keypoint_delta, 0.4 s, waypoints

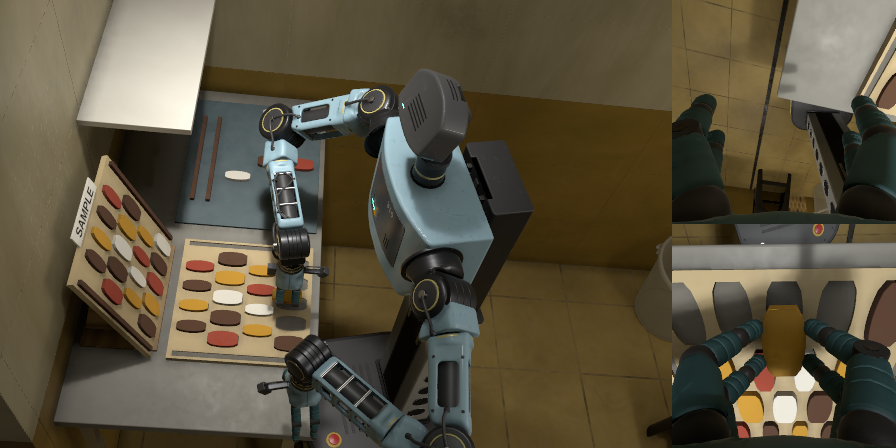R 57 1569 915, 0 100 1, -2 1 -100, 33, tips 18 -25 131, 19 24 131, -19 25 131, -19 -25 131. L 88 1457 587, 0 100 0, -20 0 98, 112, tips 19 66 131, 19 -66 131, -19 -66 131, -19 66 131. Base. Camera 1628, 9 81 58, 99 -11 0

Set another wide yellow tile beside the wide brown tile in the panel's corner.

R512516442500501484501500513t500505499i500491498m500491498r500510497 L500500499 B500500500
